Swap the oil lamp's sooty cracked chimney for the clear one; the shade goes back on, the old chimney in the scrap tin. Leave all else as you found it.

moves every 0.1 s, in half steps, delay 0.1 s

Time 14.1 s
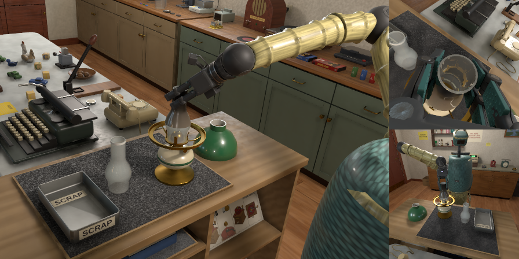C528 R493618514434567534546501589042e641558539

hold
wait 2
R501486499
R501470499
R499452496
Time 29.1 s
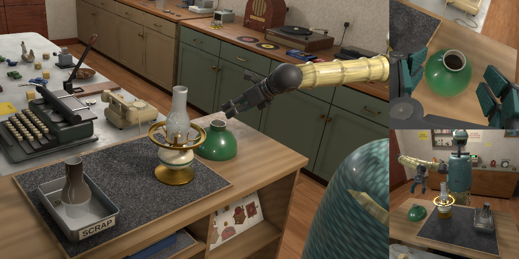C528 R543641552446570548567501574086e693592542

R497504500
hold
hold
R491508506
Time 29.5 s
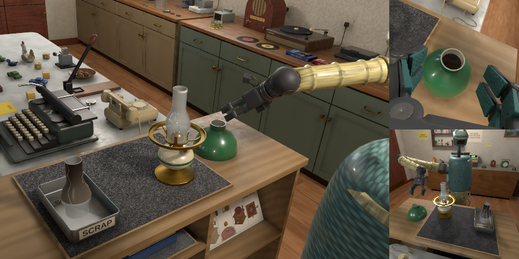C528 R543643552447570548567500574086e692592543

R481522515
R470540526
R461550535
R460552536
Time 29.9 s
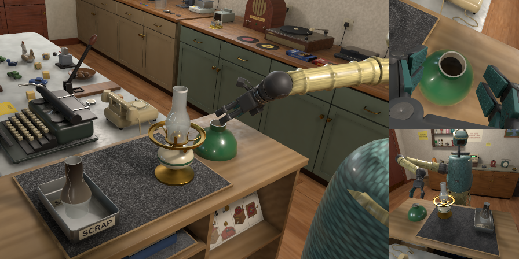C528 R537651558447570548567500574086e685592546

R464546532
R473534524
R483522514
R493510507
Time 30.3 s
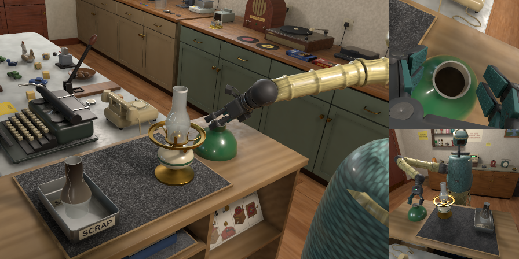C528 R531659563447570548567500574086e678593548

hold
hold
R499498499500500500460
hold
hold
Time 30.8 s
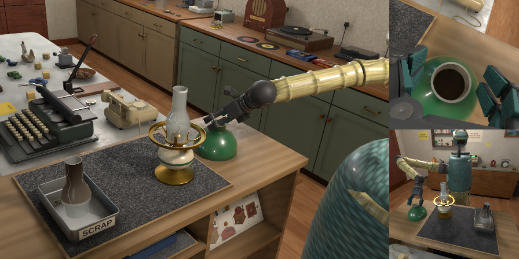C528 R531659564447570548567500574075e678593548

hold
hold
hold
R499486499
R499468499
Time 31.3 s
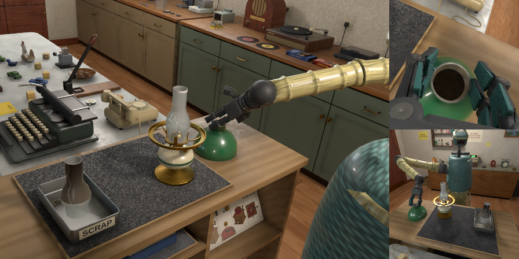C528 R531659564447570548567500574059e678592548

R499438499
R500412497
R501396499
R501392499e510470485
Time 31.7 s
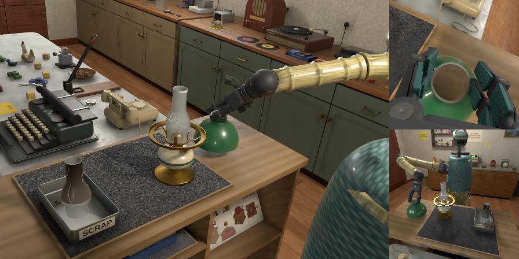C528 R531644564447570548567500574059e680586545

R499392499
R499392499
R499390499
R499390496
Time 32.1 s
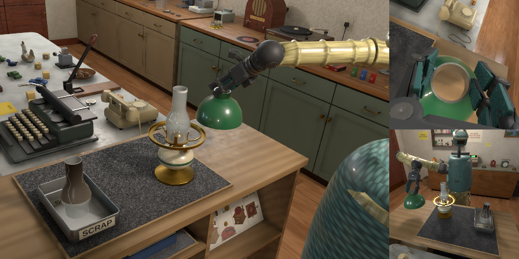C528 R531621564447570548567500574059e681578542

R494392491
R486394483501498501500
R476398470500496500500e478460488
R468406458500494500500
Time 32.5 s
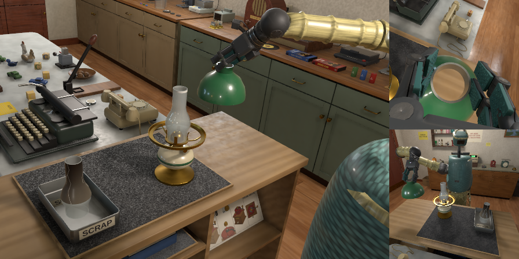C528 R529597561446570547566500575059e678569539

R460418447501492501500
R453428434501490501500
R446442427501490501500
R441456421500488500500
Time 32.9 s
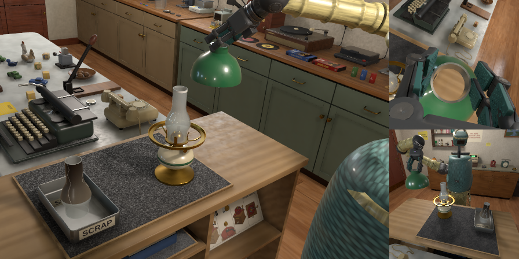C528 R520580549443570544561500579059e669558535

R438464418500488500500
R439472417501488501500
R438488415501488501500e441472490
R439506417500486500500
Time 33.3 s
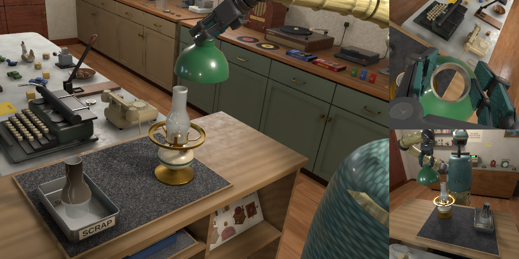C528 R506573531440570539554500584059e655550532

R445538428500488500500
R457564441500490500500
R471580461
R485584479500496500500
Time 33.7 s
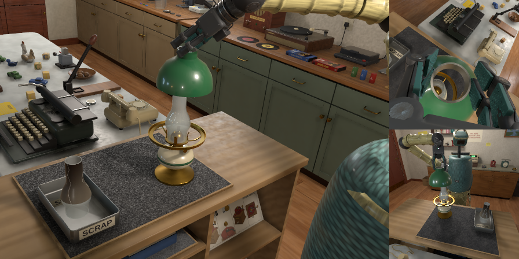C528 R495583516437570534548500588059e645548532

R496566490
R501540499
R503516500
R501504499
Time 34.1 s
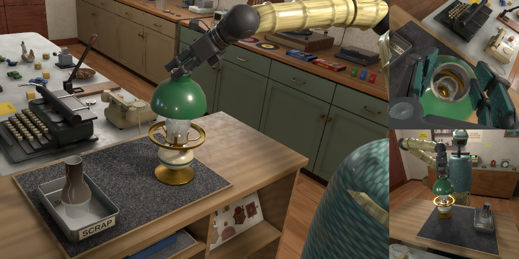C528 R494596514436570533546500589059e644550534

hold
hold
R500512500
R499524501
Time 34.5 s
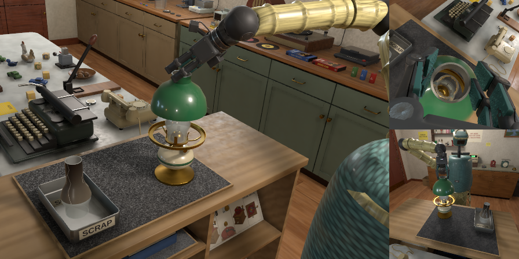C528 R494597514437570533546500589059e644551534

R499536501499500499500
R500542500
R500544497
R500544497e491518514
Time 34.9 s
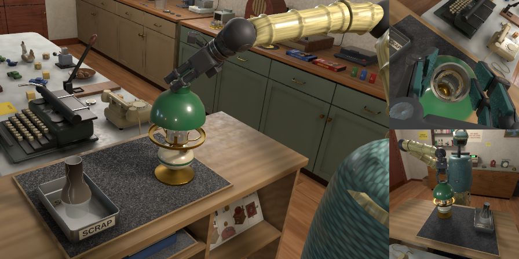C528 R493607514437570533547500589059e642553536

R501544499
R500542500
R501534499
R500526497
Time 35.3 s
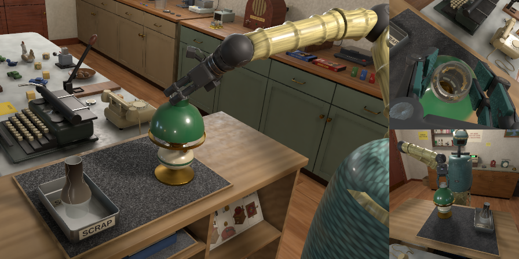C528 R493616514437570533546500589059e641557538

R500518497
R500514500
hold
R501504499
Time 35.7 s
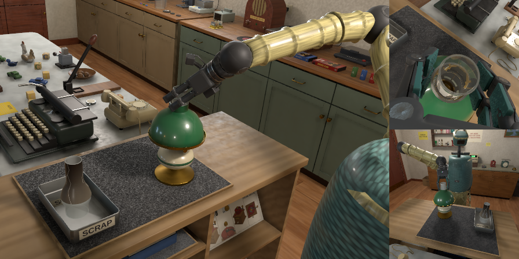C528 R493619514437570533546500589059e640558539

hold
hold
R500504500500500500527
hold
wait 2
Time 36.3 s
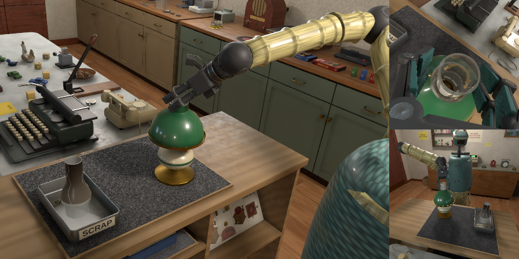C528 R493620514437570533546500589086e640558539

hold
hold
R504496496
R514486492
R529468484
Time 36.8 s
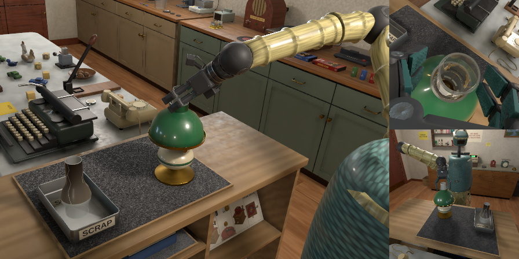C528 R494619514437570533546500589086e641557539

R544448474
R559432468
R564426466
R564428466
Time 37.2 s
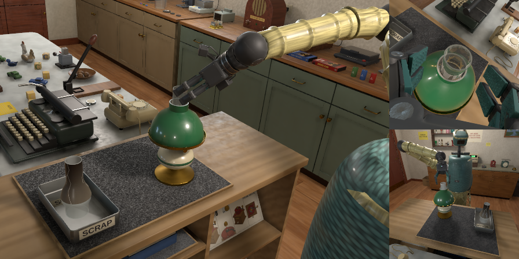C528 R505607508436570533546500589086e654553535

R561432466
R549444473
R533460479e528498492
R517480489
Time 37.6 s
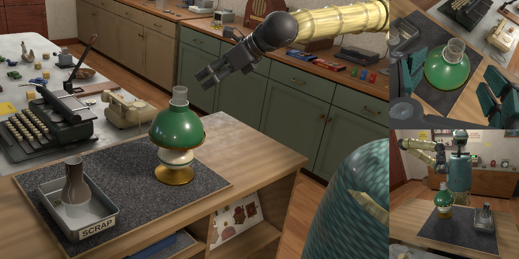C528 R517593502436570533546500589086e664551531

hold
R499498499
R499498499
hold
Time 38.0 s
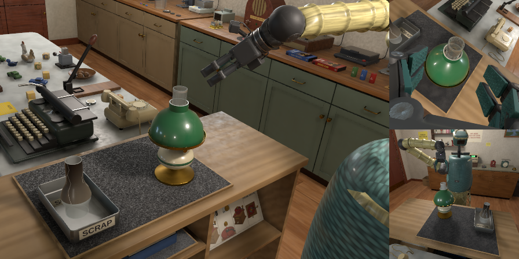C528 R519592501437570533546500589086e665551531

hold
hold
hold
hold
